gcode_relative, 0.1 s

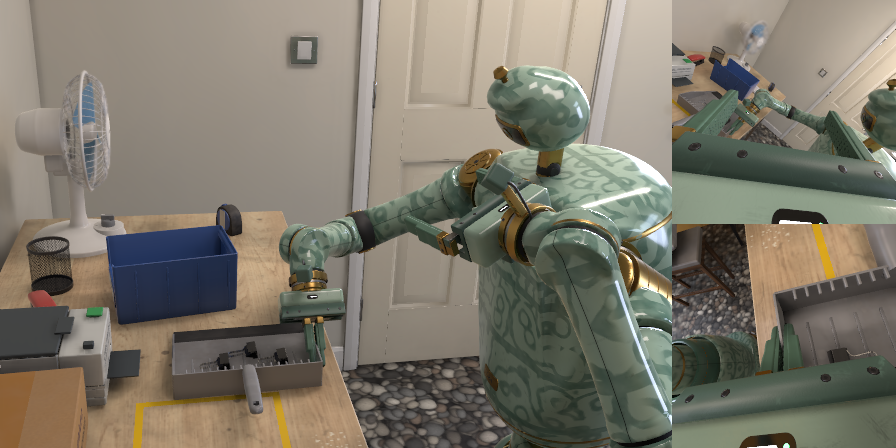R 474 -23 877, -1 70 -72, 100 1 -1, 3. L 359 223 1258, 33 -94 -7, -86 -33 38, 110. Camera 689 1061 1585, -20 -90 -38, -98 20 4

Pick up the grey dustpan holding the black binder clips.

T1 G91 G1 X0.0 Y0.2 Z11.4 A0.0 B0.0 C0.0 S0.0
